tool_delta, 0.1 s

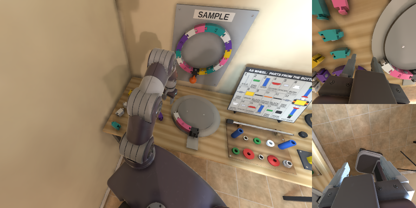R 457 660 -123, 0 100 0, -25 0 -97, 94. L 88 692 536, 1 100 0, 79 -1 -62, 47. Base. Head 40 54. Camera 1496, 0 81 59, 100 0 0

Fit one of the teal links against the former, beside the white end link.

R500500500 L509461501501500535500 B500500500 E499500
